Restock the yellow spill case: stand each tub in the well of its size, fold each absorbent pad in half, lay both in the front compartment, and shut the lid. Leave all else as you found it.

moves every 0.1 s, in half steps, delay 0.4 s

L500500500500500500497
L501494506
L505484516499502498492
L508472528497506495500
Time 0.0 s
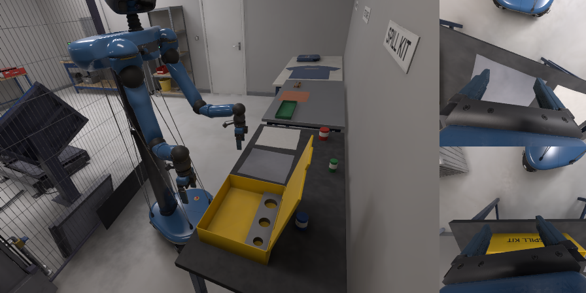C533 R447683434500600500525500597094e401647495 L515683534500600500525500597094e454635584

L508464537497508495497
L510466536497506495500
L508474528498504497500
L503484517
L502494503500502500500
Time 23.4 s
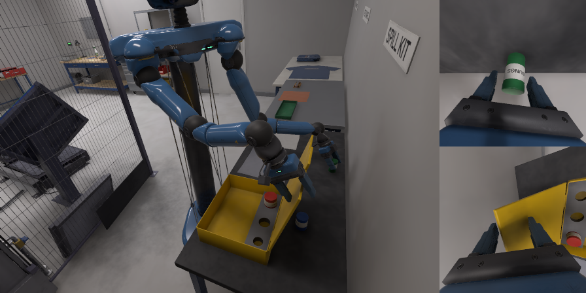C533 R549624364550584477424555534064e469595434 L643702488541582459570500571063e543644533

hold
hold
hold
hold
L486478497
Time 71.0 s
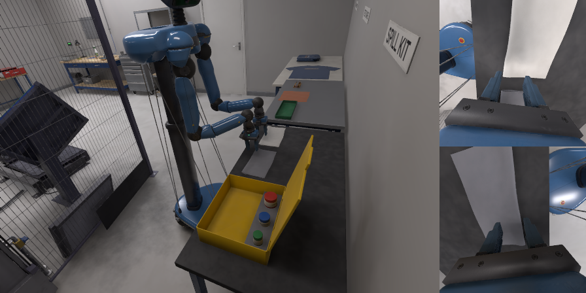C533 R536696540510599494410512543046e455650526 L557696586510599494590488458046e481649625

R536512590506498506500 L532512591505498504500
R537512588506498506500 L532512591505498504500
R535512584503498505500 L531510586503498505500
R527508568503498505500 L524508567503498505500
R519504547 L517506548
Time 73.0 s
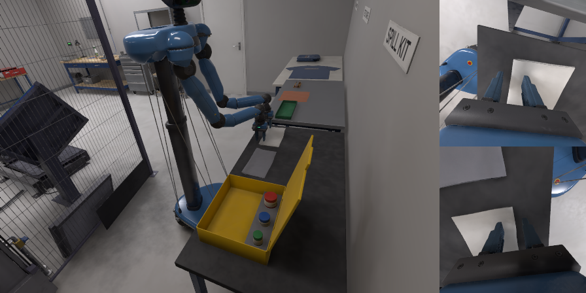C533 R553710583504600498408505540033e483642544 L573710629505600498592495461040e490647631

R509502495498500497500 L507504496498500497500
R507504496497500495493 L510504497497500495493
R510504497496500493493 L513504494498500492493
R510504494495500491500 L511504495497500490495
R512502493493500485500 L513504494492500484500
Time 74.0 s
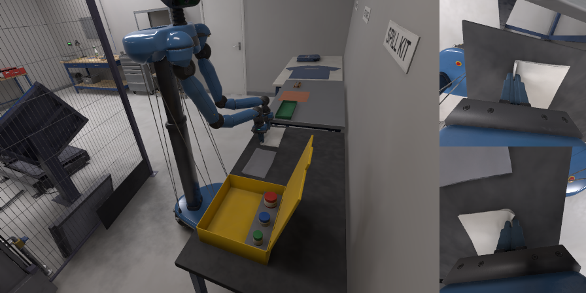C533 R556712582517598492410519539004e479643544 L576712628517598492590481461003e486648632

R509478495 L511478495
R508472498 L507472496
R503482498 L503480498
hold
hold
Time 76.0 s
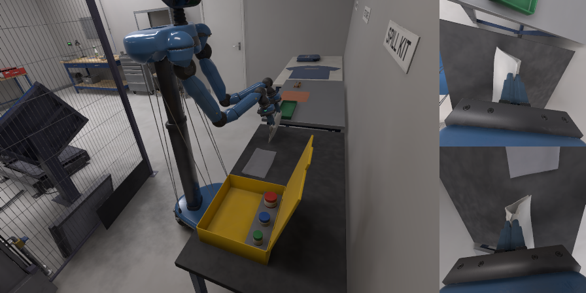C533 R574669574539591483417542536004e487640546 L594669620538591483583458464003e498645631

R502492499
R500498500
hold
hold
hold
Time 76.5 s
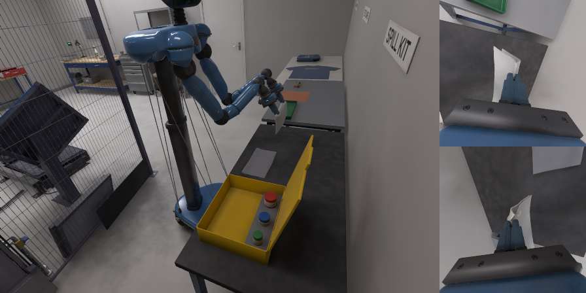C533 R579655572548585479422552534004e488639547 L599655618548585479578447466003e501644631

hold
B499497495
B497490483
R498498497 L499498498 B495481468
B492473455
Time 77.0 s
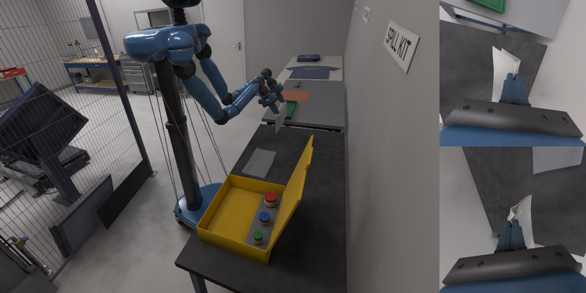C533 R579655572548585479422553534004e489639547 L599655618548585479578447466003e500644631

B490467445
B488462436
B487459430
B486458428
B486459428
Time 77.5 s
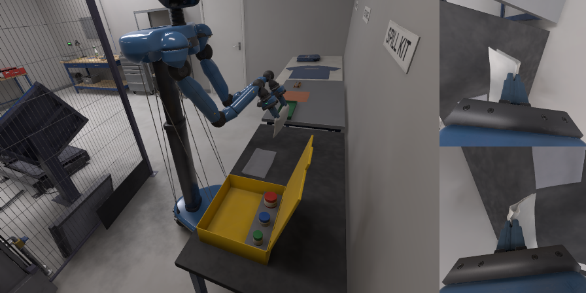C533 R573655549545585474426553542004e478639531 L598655593545585473574447458003e501644612

B487461432
B489465439
B491470448
B493477460
R504500507498502501500 B496484473
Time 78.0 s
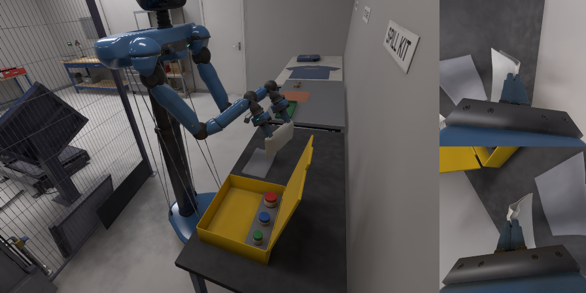C533 R547655493537585463440552560004e451639502 L583655529537585463560447440003e495644574

B498493487
hold
hold
hold
hold
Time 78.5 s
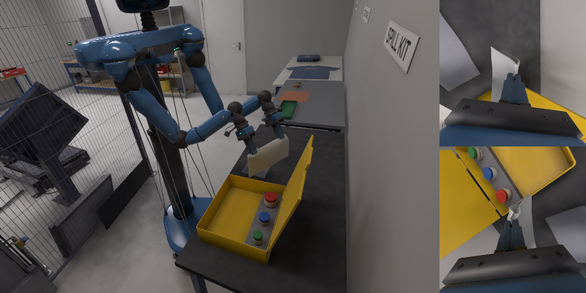C533 R525655465531585457451553569004e436639490 L566654494531585458550447431003e489644556

hold
hold
hold
hold
hold
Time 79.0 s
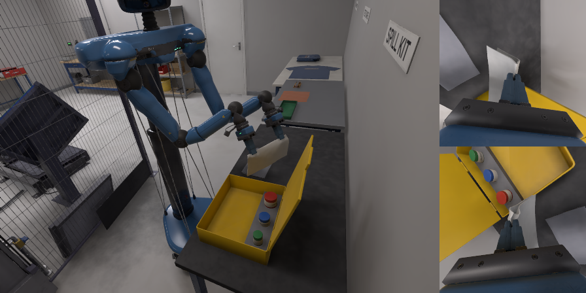C533 R527655466530585457450553569004e436639491 L567655495531585457550447431003e489644557

hold
hold
hold
R493498476500496500500 L487498482500496500500
R489498451500490500500 L475498463500490500500
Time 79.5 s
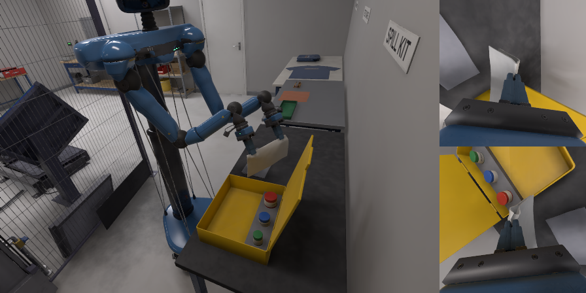C533 R526655466530585457450553569004e436639491 L567655495531585457550447431003e489644557

R483500426500486500500 L462500441500486500500
R479500408500482500500 L454500425500482500500
R475500398500480500500 L451500420500480500500
R474500396500480500500 L450498421500480500500
R475500398500480500500 L448498422500480500500
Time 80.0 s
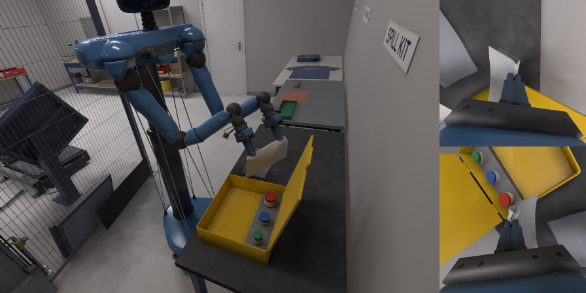C533 R525654459532585458447553566004e433640487 L563655490533585459553447434003e487644554

R476498400499480498500 L451498422500480500500
R478498401499478498500 L451500422500480500500
R476500400500478500500 L450500421498480501500
R475500398500480500500 L448500422498480501500
R476500400500480500500 L449502423500480500500
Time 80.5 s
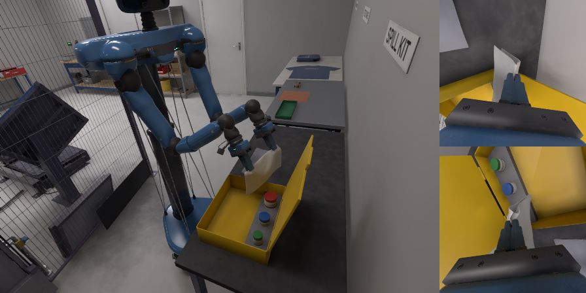C533 R519655431540585466435552555004e428641475 L550654468540585466565447445003e483641543

R477512404500478500500 L450512425500478500500
R477528411498480501500 L453530430499478503500
R481560439500488504500 L464560452501486506500
R484586470503496510500 L475586478502496508500
R480592498505500511500 L477592500505500511500
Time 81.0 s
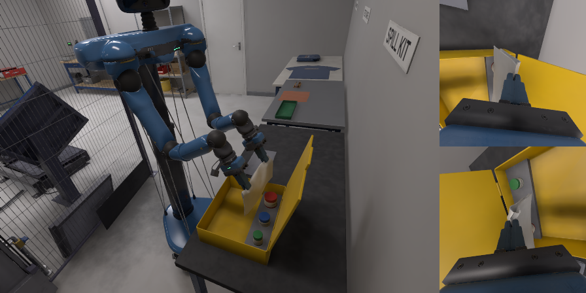C533 R513655403546585475426552541004e428637461 L536655446546585475574447459003e479635527

R471582513506500513500 L470584516505502516500
R458570523508500516500 L458570523506502517500
R446560526507500519500 L446560526507500519500
R441554526507500519500 L441556526510500520500
R441554526510500520500 L444554527510500520500
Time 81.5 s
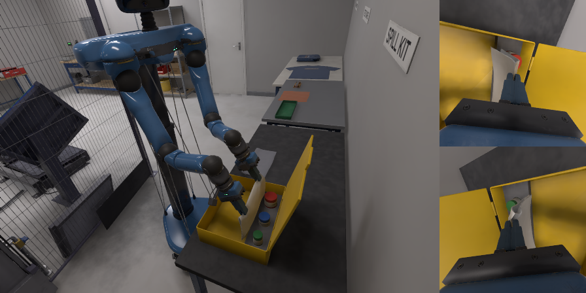C533 R507675392542589481419546537004e425637458 L527675437542589482581454463003e477633524

R446556526511500522500 L444556527511500522500
R447558525509500523500 L446558526509500523500
R447558525509500523500 L447558525509500523500
R447558525511500522500 L449556524511500522500
R455548523509500518500 L457548521509500518500
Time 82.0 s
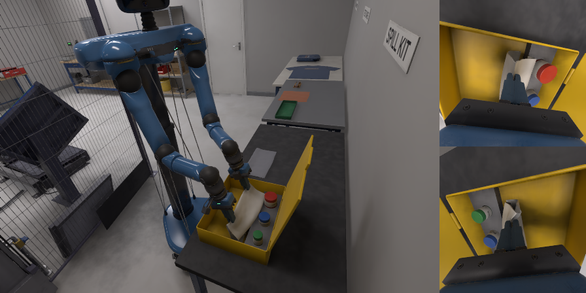C533 R492691399525596489412528539004e421641462 L513691444526596488587472460003e474636528

R467536515506500513520 L467536515507500515521
R482518509502500508500 L482520509503500510500
hold
R500500500
hold
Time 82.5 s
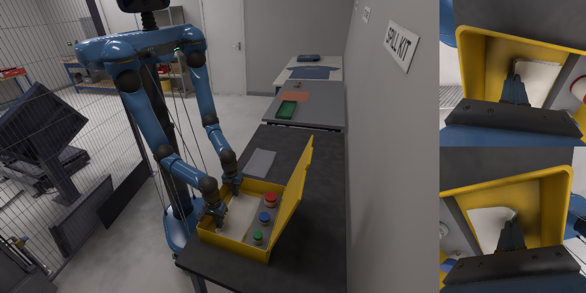C533 R479706405507600497409508541004e419642464 L499706451507600497591492459003e473637529

hold
R500494500 L498494501
R498474501 L497474502
R497452502 L497452502499500498500
R502428499498500492500 L502428499498500492500
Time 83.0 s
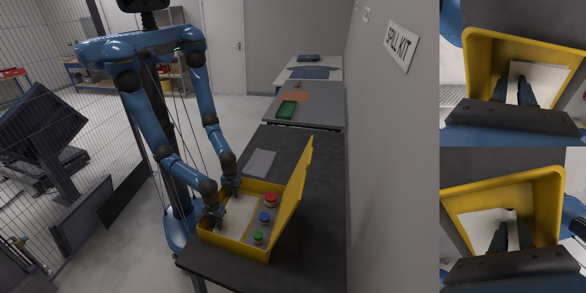C533 R477708406505600498409505541024e419642464 L498708451505600498591495459024e473637528

R508412498492500484500 L508412498493500485500
R515410498490500476500 L517410497488500477500
R524418504488500472503 L524420504488500472503
R532436530491500477500 L531436528491500477500
R540456558494500487505 L537456557496500486505
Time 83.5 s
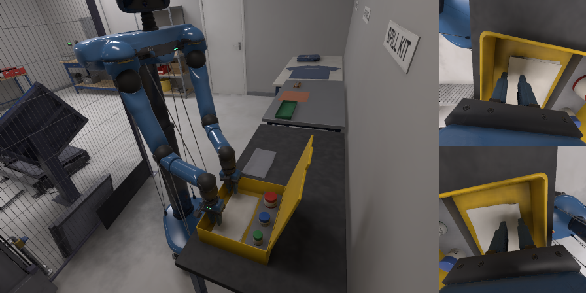C533 R478695405509600496409510541024e416643466 L498695451509600496591490459024e472638531

R543478582 L541478583
R541494599501500502503 L543496598500500500503
R540500604502500503500 L542504603502500503500
R539502603502500503503 L539502603502500503503
R537502599502500503500 L538502601502500503500
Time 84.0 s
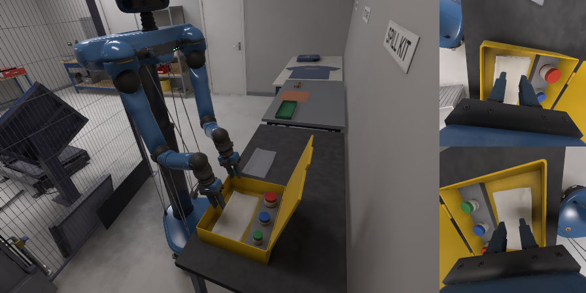C533 R485678414527596488413530539029e413646473 L506678459526596488587471460029e470644543

R537502599504500502503 L538502601502498503503
R538502601504500502500 L538502601504498502500
R538502601502500503503 L538504601504500502503
R538502601502500503500 L540504600502500503500
R538502601502498503503 L538504601502500503503
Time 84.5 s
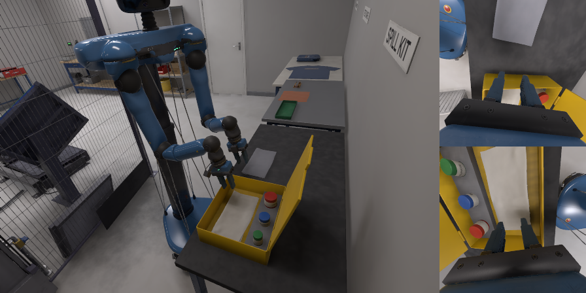C533 R496678442524596488412526540038e414647481 L517678487523597488588474460038e467649562

R538508601502498503500 L538508601504500502500
R535516600505500504500 L539516598504500502500
R531528593507502508500 L534528591504500507500
R526540585507502512500 L530540585507502512500
R523550580507504512500 L527552579508504514500
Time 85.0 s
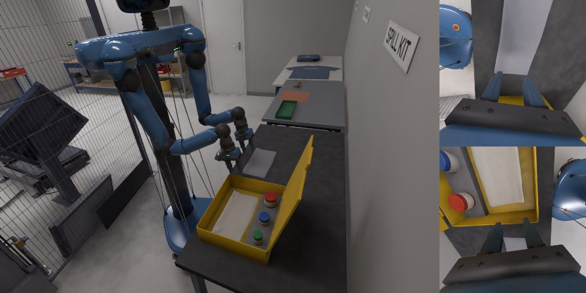C533 R506679470520597490411523540044e420646487 L527679515520597490589478460044e461650574

R521556576508504514503 L526558573508504514500
R517560574508504514500 L524562570508504514500
R515558571508504514500 L523560568510504513500
R510546555506502510500 L518548552508502509500
R508530537504502507500 L513532537504502507500
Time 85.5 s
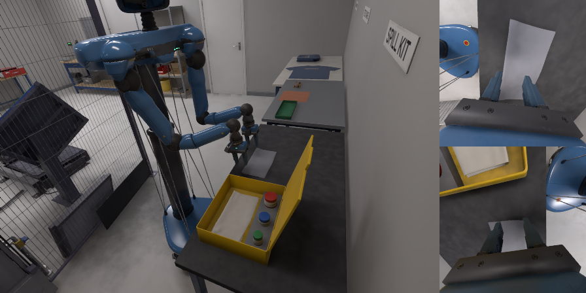C533 R514690494511599494411512543044e430642493 L535689539510599494590488457044e459650575

R504516518 L507516519
R501504506503500501500 L501506506503500501500
R498500501
hold
hold
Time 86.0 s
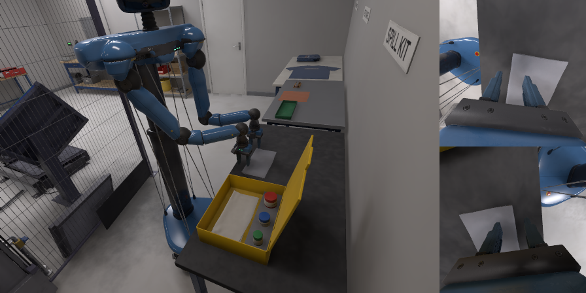C533 R517702509500600499411500546047e438637498 L540702554500600499589500454044e463650573

hold
R502520499497498495494 L502520499497500495497
R502540496495498491493 L501538497495498491496
R501544497496498493500 L497542499496498493500
R502536499497500495486 L497536499497500495491
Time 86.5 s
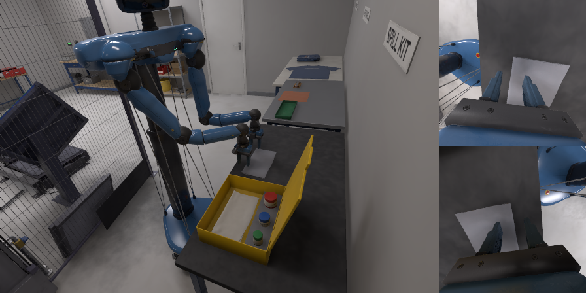C533 R517702509500600500411500546047e438637497 L540702554500600500589500454044e463650573

R500522500 L500522500
R500510500499500498491 L502510499499500498491
R503504498 L503504498
R505502497499500498491 L505504497499500498491
R509502495498500497500 L510504497500500496500
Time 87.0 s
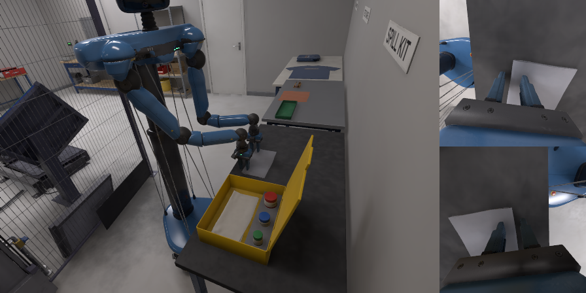C533 R517712509505600497411506545031e437638498 L540712553505600497589494455031e459650574

R509504495497500495494 L507504496500500496493
R510502494498500492494 L511502495496500493494
R510502494497500490500 L511502495494500490495
R512504493491500485500 L513502494492500484500
R510502494489500481500 L512502493490500480500
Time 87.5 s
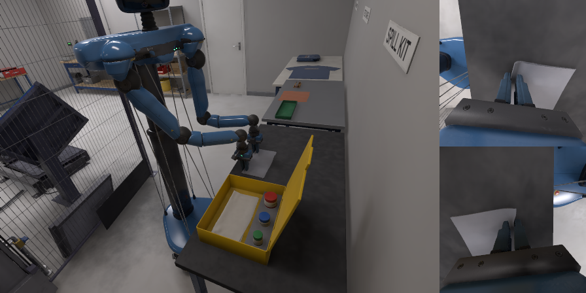C533 R519712508508600496411509545006e437638498 L542712553509600496589491455006e459650574

R507502496493500485500 L509502495492500486500
R505502497
R507496496 L507496496
R509488495 L509488495
R509478495 L510478497
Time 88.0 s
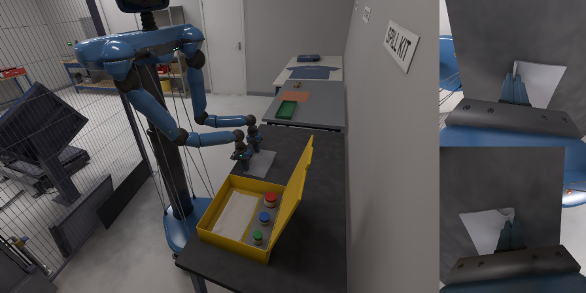C533 R521712507520597489413523544004e432640498 L543712552520597490587477456003e454650576

R507472496 L508472498
R503480498 L503480498
hold
hold
hold
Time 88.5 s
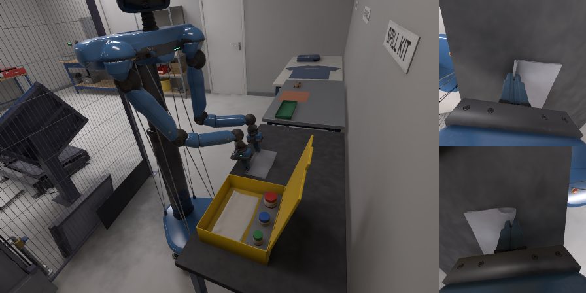C533 R523708506521597489413524544004e432640498 L545708551521597489587476456003e455650575

R511478495 L512478493
R523452488499500498500 L523452488
R535428481 L534428482499500498500
R540412478498500497500 L540410478499500494500
R541398480494500490500 L541398480494500487500
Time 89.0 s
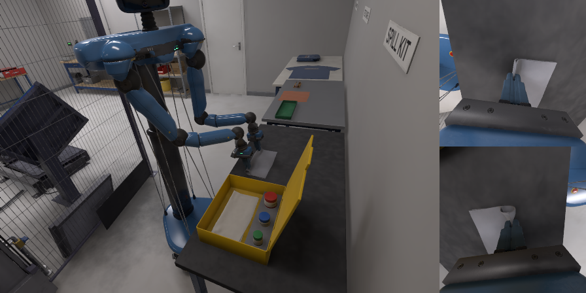C533 R523706506521597489413524544004e433640498 L546706551521597489587476456003e456650575

R538394482489500481500 L540396481490500480500
R535392484488500477500 L536392483488500477500
R531392481488500477500 L531392479487500478500
R523400465488500477500 L521398466487498478500
R512412443489500478500 L513412445489498478500
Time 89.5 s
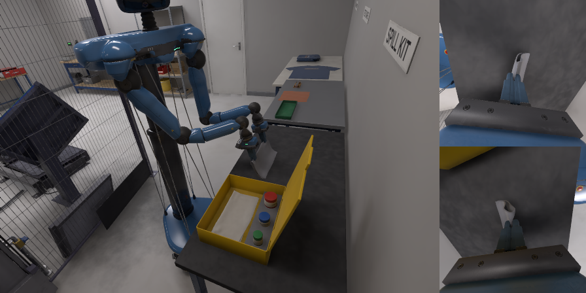C533 R534683501528595486415531543004e439637498 L556683546528595486585469457003e465650573

R492442418492500486500 L492442421493500485500
R476472402 L473472402
R466492394500498500500 L464488395499500498500
R462498395 L460496396
R460500396 L460500396
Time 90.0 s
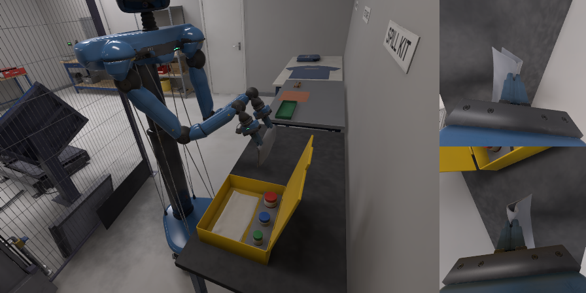C533 R540656491547585477424552538004e438638495 L562657535546586477577448462003e471649570

R463500396 L461500397498498501500
R464500398 L460500400
R463500396498498501500 L461500397
R463500396 L461500397499500498500
R463500396 L461498397
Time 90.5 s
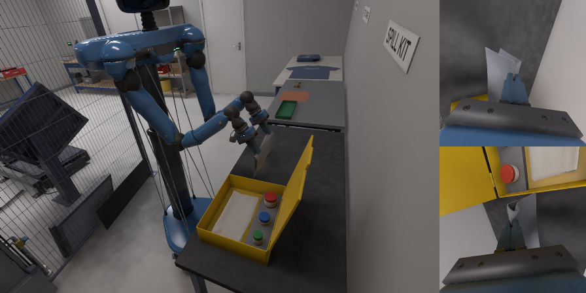C533 R530655462548585477424553537004e431641484 L552655506548585477576447463003e473648562

R462498395 L460498396
R463498396500498500500 L460498396
R463498396 L461498397498498501500
R463500396 L460500400
R463502396 L459502398
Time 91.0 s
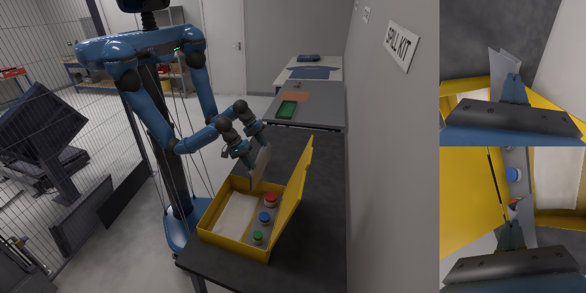C533 R520655433548585477423553536004e427641474 L541655478548585478577447464003e476645548

R463508401 L461510402
R466536418501500502500 L465536416501500502500
R472566438501500506500 L470564439503500505500
R475586471503500510500 L476584472503500510500
R475590501506500513500 L478592502503500512500
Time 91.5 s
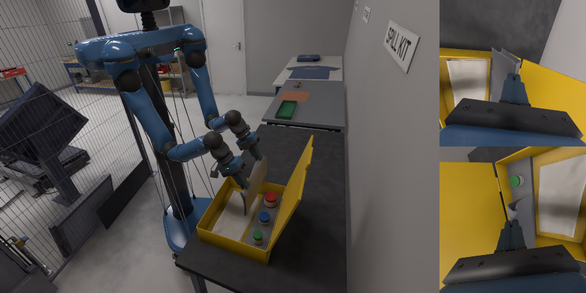C533 R510655404548585478423552535004e426638462 L531655449548585478577448465003e477636529

R463580520506500517500 L466584521505500516500
R451566527507500519500 L449568528507500519500
R443558530508500521500 L440558529508500521500
R439560527508500521500 L440558529511500522500
R443560525510500520500 L443560525512500523500
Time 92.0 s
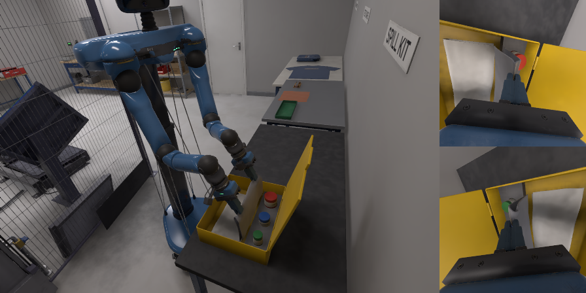C533 R502675394540590482418544537004e423639460 L523675439541589482581455463003e475635526

R445562524511500522500 L445562524510500524500
R445560524512500523500 L446562526510500524500
R447560525510500524500 L448560527511500522500
R455550523508500521500 L455550523510500520500
R465538516507500515518 L465538516508500516519
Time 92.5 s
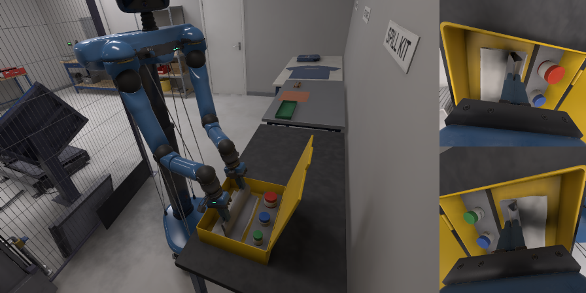C533 R487692401523597490412525540004e418642464 L507692447522597490588475460003e473637530

R481520507 L481520507
R494506501
hold
L501498502
hold
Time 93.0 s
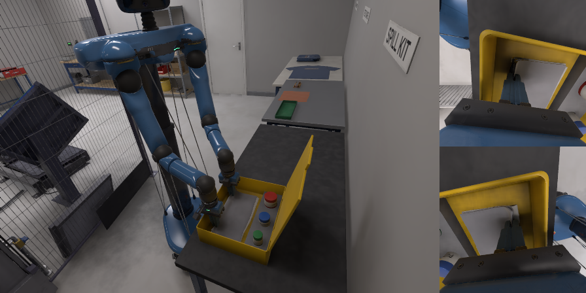C533 R475706407505600498409506541004e416643465 L496706452506600498591494459003e472638530

hold
hold
L500500500
hold
hold
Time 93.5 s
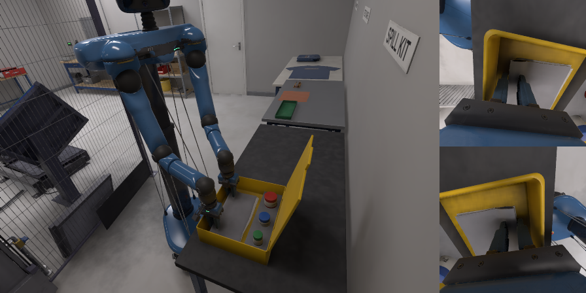C533 R475706407505600498409506541022e416643465 L495706452505600498591495459022e472638530

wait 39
R498496501 L500496500
R498476501 L498476501
R500452500 L500452500
R508430498496500493500 L506430499496500493500
R516416495493500485500 L516418495493500485500
R523416491491500477500 L523416491489500478500
R529422487489500474500 L528422485488500472500
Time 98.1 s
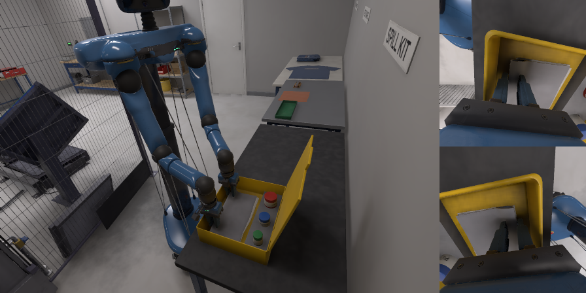C533 R475702407505600498409506541022e416643466 L495702452505600498591494459022e472638531

R526442489490500476500 L525442487490500476500
R518462491492500484500 L516462492492500484500
R509480495 L510480497
R503492498499500498500 L503492498
L502498499
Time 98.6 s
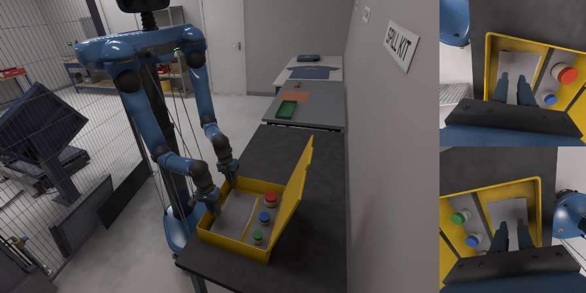C533 R480681404523597490412525540022e414644467 L501681450523597489588475460022e470639533

hold
hold
R498498501
hold
hold
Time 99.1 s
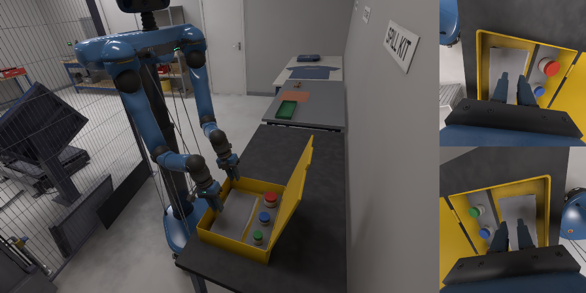C533 R482677403528595487413531539022e414644467 L503677449527595487587470461022e469639532

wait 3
R516480500499500498503 L508498521499500498504
R537458499497500495508 L517496543499500498511
R559438497496500493500 L528496565
R573426498498500492513 L535496581500500500519
R578420497498500492500 L541498590
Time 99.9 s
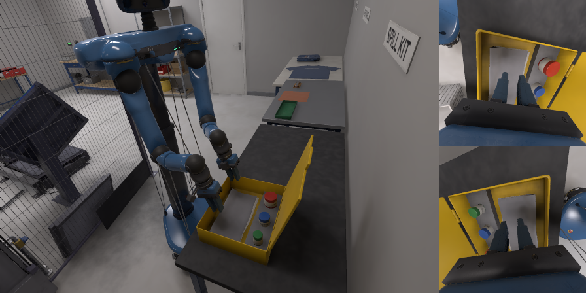C533 R482677403528595487413531539022e415644467 L503677449528595487587469461022e469640534

R580418496498500492505 L541498590502500499512
R577418495498500492500 L538496589
R576418494496500493505 L536496590502498499507
R577418495496500493500 L537496588
R578418497497500490505 L536496583500500500503
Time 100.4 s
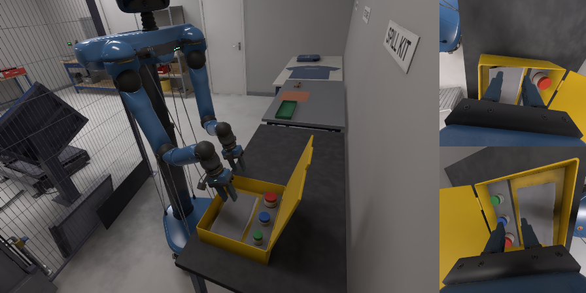C533 R500658403534593484415537538040e428637459 L511676470528595486587469461048e469646551

R577418495497500490500 L529496567
R579418494495500491505 L518498545
R579418494496500493500 L510500520
R577418495498500492505 L503500505
R577418493497500490500
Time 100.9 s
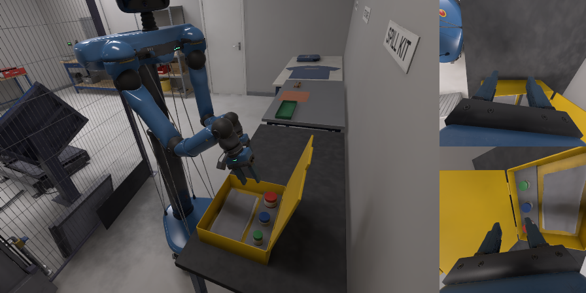C533 R521636401541589482418545537050e444623452 L521675493528595487587469461059e466649565

R577424493497500490500
R574440490496500493500
R569460486497500495500
R565480479
R560496475499500498503
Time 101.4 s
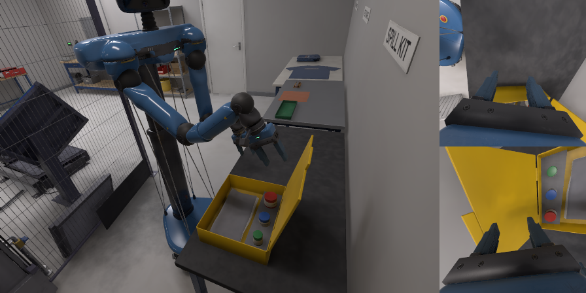C533 R543614400547586479422552535060e460603448 L523675497528595487587469461059e465650567

R551504476
R540506481
R522504489
R508502498
hold
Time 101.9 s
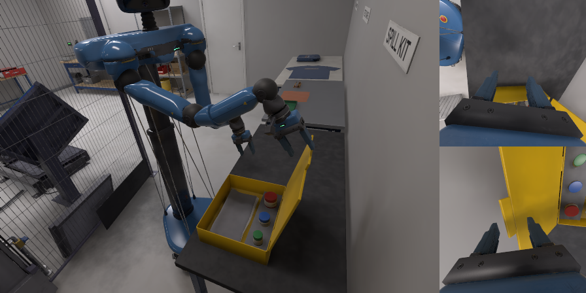C533 R562607395549584478423554535060e468582446 L523675497528595487587469461059e465650567

hold
hold
hold
hold
R495518499
